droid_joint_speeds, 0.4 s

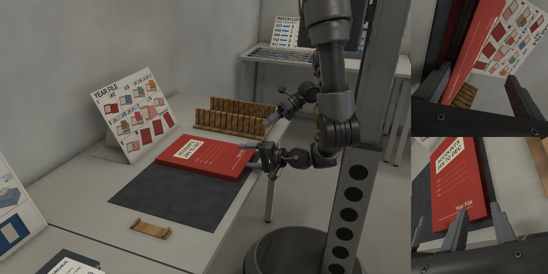R joints 3 22 -101 110 69 -36 45, 246 -25 113, 68 39 -62, 0 -85 -53, 32. L joints -17 19 -68 76 66 13 -48, 276 167 55, 97 -11 -21, 23 19 95, 76. Torso joints 916. Base. Camera -40 1306 690, 35 -83 -43, -92 -39 1

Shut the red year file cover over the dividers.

[0.00, 0.00, 0.00, 0.00, 0.00, 0.00, 0.00, 0.71, -0.01, -0.01, 0.00, 0.00, 0.01, 0.00, -0.02, 0.31, 0.000, 0.000, 0.000, 0.000]
